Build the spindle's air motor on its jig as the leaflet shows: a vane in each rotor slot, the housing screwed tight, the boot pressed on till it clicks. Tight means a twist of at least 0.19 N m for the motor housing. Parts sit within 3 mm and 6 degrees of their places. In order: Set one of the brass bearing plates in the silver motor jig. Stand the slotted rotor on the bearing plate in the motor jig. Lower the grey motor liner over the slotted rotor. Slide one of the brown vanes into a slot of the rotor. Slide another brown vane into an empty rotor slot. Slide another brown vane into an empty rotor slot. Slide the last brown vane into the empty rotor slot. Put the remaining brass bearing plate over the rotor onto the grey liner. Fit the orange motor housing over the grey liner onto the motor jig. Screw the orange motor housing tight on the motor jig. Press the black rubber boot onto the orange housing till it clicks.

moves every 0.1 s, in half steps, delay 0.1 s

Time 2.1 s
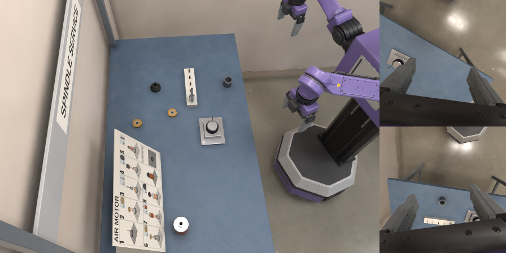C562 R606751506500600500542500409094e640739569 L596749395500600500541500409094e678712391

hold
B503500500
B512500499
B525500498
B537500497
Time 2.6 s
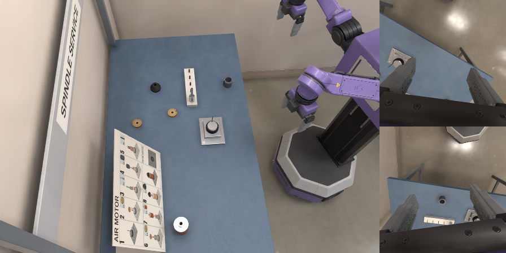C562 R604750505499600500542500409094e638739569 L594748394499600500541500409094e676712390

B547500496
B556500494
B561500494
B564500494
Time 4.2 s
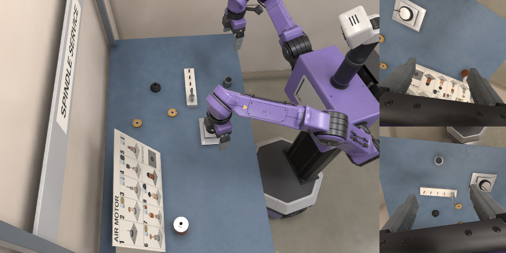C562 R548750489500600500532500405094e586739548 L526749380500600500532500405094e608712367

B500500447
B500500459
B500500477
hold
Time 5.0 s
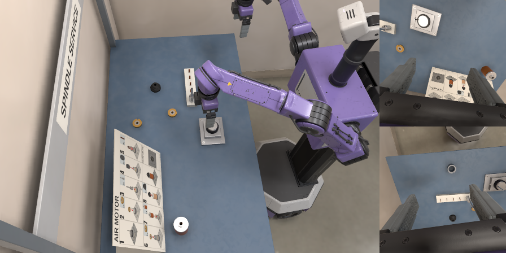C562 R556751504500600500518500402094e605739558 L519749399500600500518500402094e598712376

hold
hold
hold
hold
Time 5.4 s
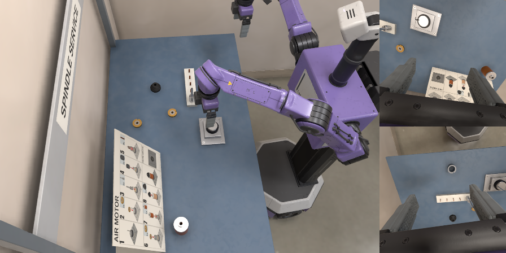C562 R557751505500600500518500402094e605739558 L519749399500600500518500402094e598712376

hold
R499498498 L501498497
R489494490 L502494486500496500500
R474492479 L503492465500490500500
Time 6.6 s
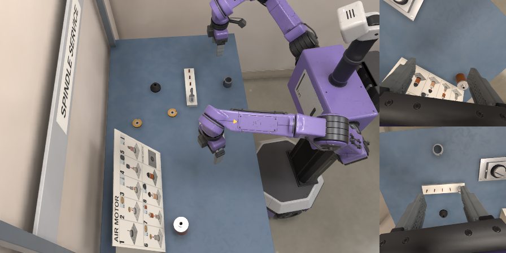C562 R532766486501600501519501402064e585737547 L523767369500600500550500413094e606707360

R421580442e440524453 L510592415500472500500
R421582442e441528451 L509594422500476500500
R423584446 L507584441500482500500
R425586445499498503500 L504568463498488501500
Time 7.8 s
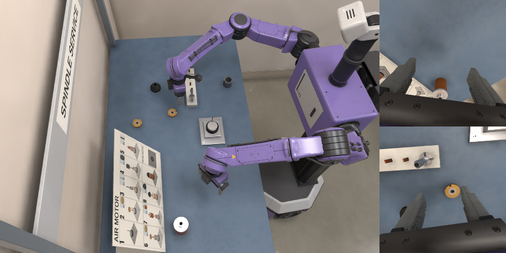C562 R490816455501600500520500402064e555759508 L525791350499600500567500425094e605710351

R456586468
R470568479
R484540490
hold
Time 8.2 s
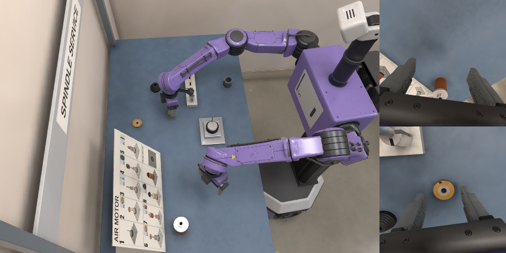C562 R484829451501600500521500402064e553765497 L525791350499600500567500425094e605710351

hold
hold
hold
R502510499
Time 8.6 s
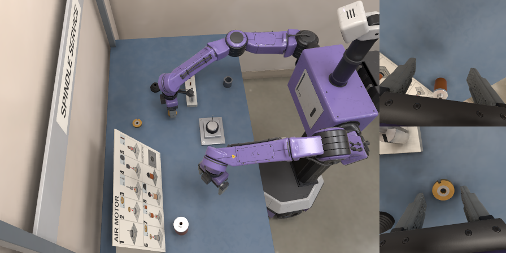C562 R483830451500600500521500402064e553766496 L525791350499600500567500425094e605710351

R504522498500502500500
R504530498
R502530499
R500520500
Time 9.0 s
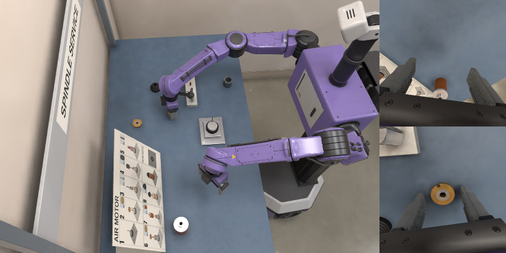C562 R484834450500600500520500402064e553768496 L525791350499600500567500425094e605710351

R500512500
hold
hold
hold
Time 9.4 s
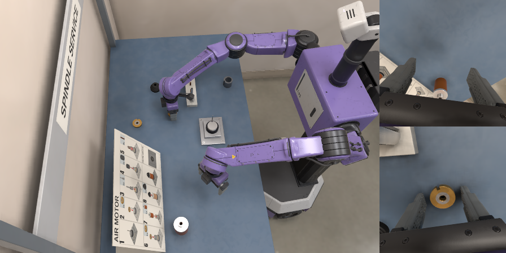C562 R484836450500600500520500402064e553768496 L525791350499600500567500425094e605710351

R500500500500500500460
R500500500500500500460
R500500500500500500460
R500500500500500500490
R500500500500500500490
R500500500500500500490
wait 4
R511478495500492500500e500494513
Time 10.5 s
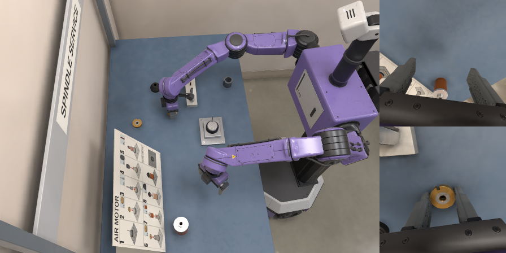C562 R484836450500600500520500402043e553768496 L525791350499600500567500425094e605710351

R523454489500482500500e499482525
R546426476500464500500e505466542
R570410465500446500500e506454546
R590404452500432500500e508454545
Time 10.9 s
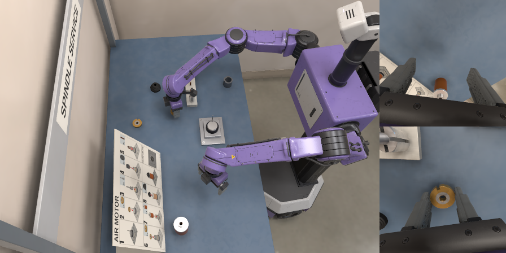C562 R489827448499600500534500406043e554765500 L525791350500600500567500425094e605710351

R599408448502424499500e509458533
R603412446501420497500e508460521
R603418446501418497500e505468511
R599430448501422497500e504474505
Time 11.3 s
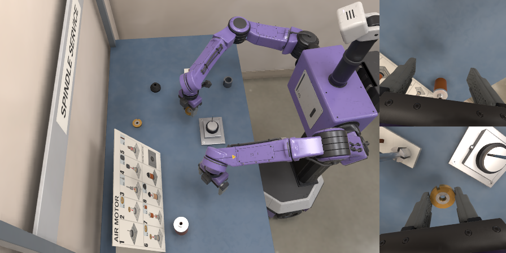C562 R509809437499600500578501437043e555756508 L525791350499600500567500425094e605710351

R595446453501428497500e502484499
R589468455501432497500
R581486457499436498500
R558508468500454500500
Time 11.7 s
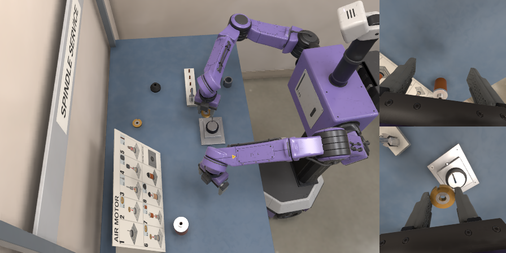C562 R524802430500600500596500472043e556754508 L525791350499600500567500425094e605710351

R533522482500474500500
R513520494
hold
hold
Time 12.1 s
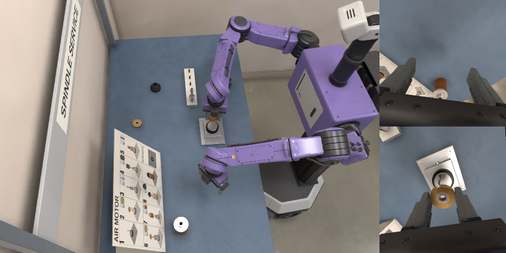C562 R530805426500600500599500489043e555755506 L525791350500600500567500425094e605710351

hold
hold
R502506499
R502512499
R500520500500498500500
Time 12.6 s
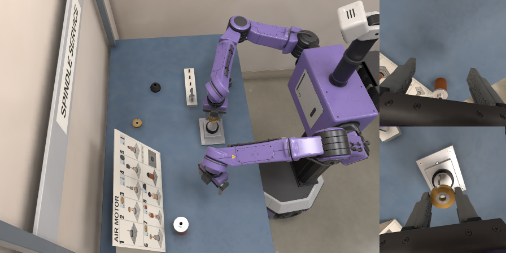C562 R530805426500600500599500488043e555755506 L525791350499600500567500425094e605710351

R500522500e498520501
R500528500
R500532500
R500538500
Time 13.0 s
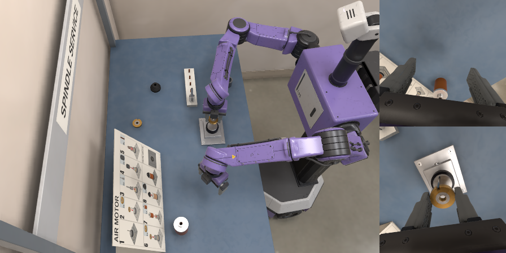C562 R530809426500600500599500489043e555758507 L525791350499600500567500425094e605710351

R501538502
R503538501
R500536500e498528501
R500530500e498524501
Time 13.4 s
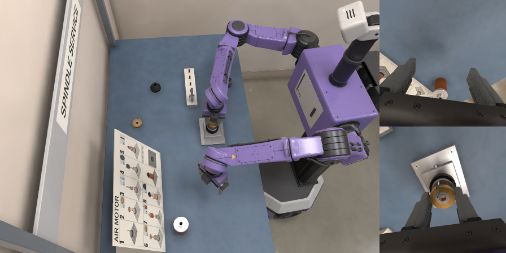C562 R530817426500600500599500489043e555763507 L525791350499600500567500425094e605710351

R500522500
R500512500
hold
hold
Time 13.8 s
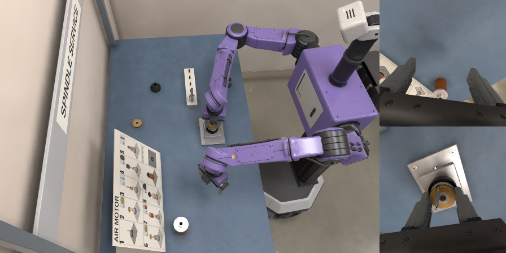C562 R530821426500600500599500489043e555765507 L525791350499600500567500425094e605710351

R502500499500500500515
hold
hold
hold
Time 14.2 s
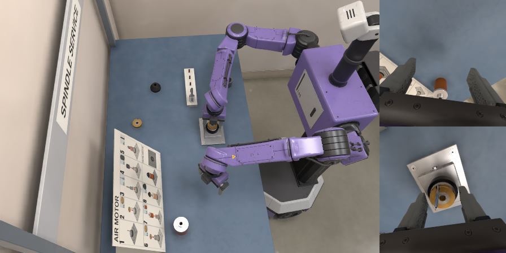C562 R530821426500600500599500489058e555765507 L525791350499600500567500425094e605710351

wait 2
R501476502
R499452503
R496428511e503460505
R493420523e507460519
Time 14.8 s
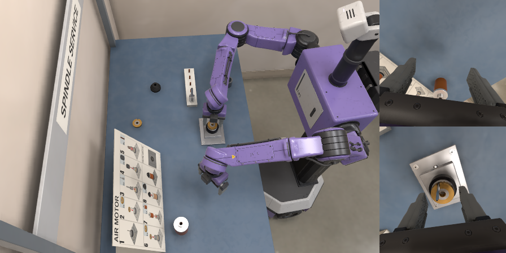C562 R530816426500600500599500489058e555763507 L525791350499600500567500425094e605710351

R486426540e509466529
R478442557499502498476e513474540
R467466580e516488552
R455480597e522498565
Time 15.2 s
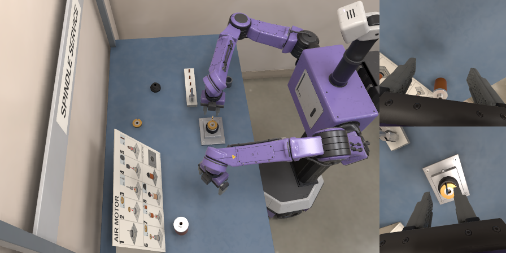C562 R527803434500600499599500489034e556756512 L525791350499600500567500425094e605710351

R446488605e525504566
R440490606e521508554
R436492602503502501500e518510542
R433496592e516510532
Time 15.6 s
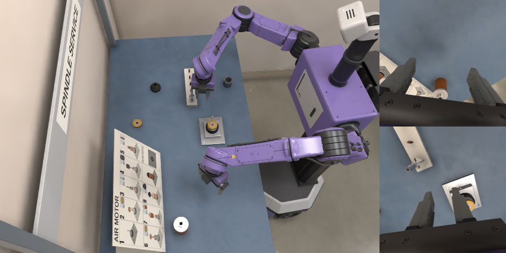C562 R517801454500600499599500489034e560757523 L525791350499600500567500425094e605710351

R445510571e509512520
R460522546e506514513
R480520523e503512507
Re502508504
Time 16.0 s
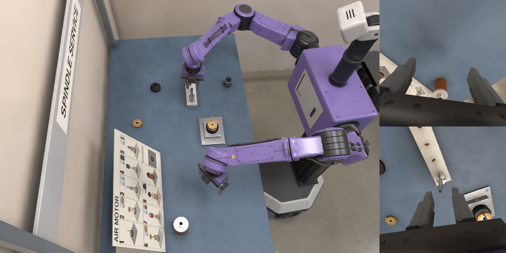C562 R507804466500600500599500488034e562760528 L525791350499600500567500425094e605710351

hold
hold
hold
R499518498
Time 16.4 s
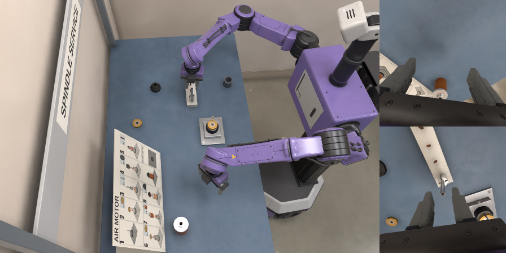C562 R507804466500600500599500488034e562760528 L525791350499600500567500425094e605710351

R499538498
R500550500
R500550500
R500534500
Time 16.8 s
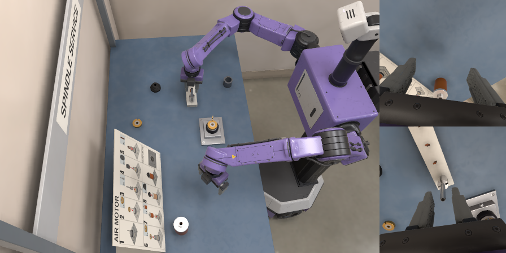C562 R507810466500600500599500488034e562762528 L525791350499600500567500425094e605710351

R502520499
hold
hold
hold
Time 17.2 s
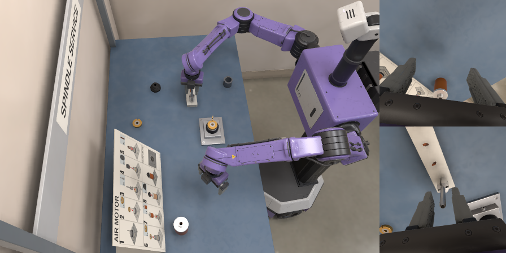C562 R507814466500600500599500488034e562764529 L525791350499600500567500425094e605710351

R500500500499500498466
hold
hold
hold
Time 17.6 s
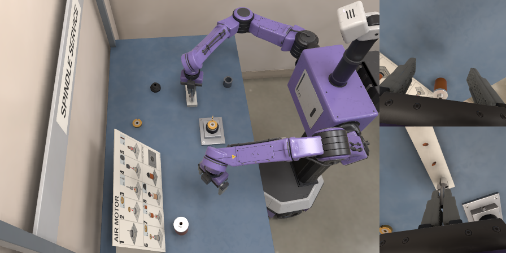C562 R507814466500600500599500488009e562764529 L525791350499600500567500425094e605710351

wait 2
R500484500
R502466499e499490498
R504452494
R510448484
R521444461
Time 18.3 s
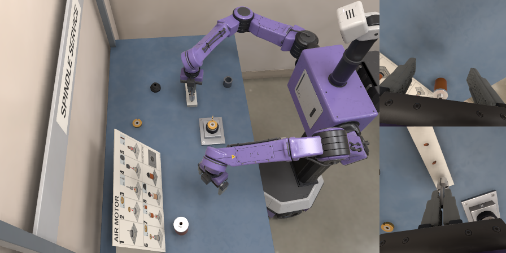C562 R507809466501600500599499488010e562762528 L525791350500600500567500425094e605710351

R533442440
R543438424e488464466
R549434417e486462458
R550430414e487456451
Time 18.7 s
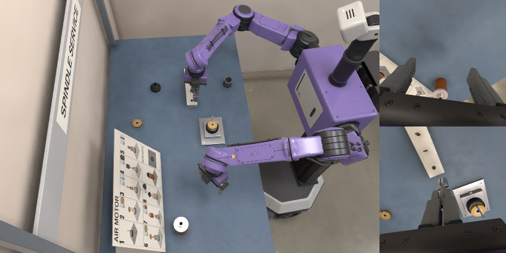C562 R512799456501600500599499488010e561756524 L525791350499600500567500425094e605710351

R550432414e490452447
R547436418e494450445
R545444423e496454446
R544462426e495468447
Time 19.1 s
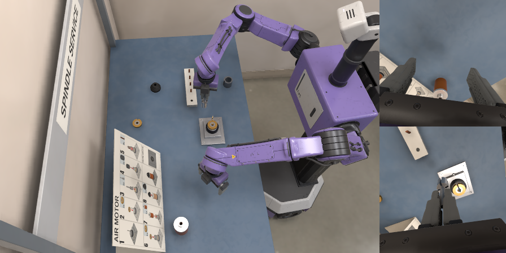C562 R521787441501600500599500488010e559747514 L525791350500600500567500425094e605710351

R542482429e495482452
R531506445
R519524466
R508546485
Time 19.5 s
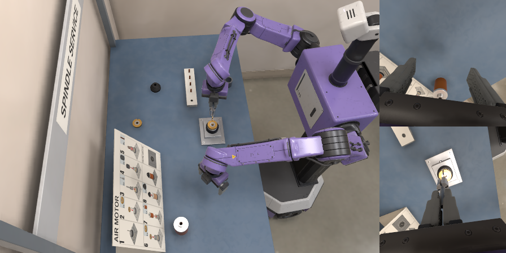C562 R529782428500600500599500488010e558743505 L525791350499600500567500425094e605710351

R503560496
R500564500e492542511
R501556502
R502536499
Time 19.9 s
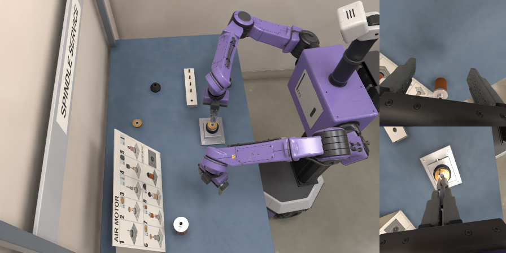C562 R530792426501600500599499488010e556748505 L525791350499600500567500425094e605710351

hold
hold
hold
hold
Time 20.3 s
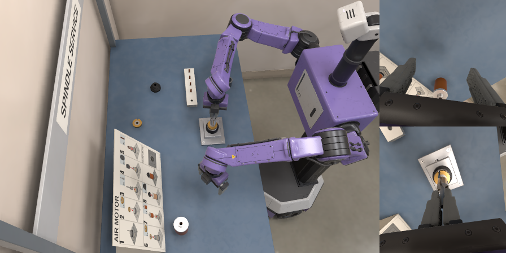C562 R530797426501600500599499488010e556751505 L525791350499600500567500425094e605710351

R499504503
R500510504
R500514504
R502514504501500502500
R501514502
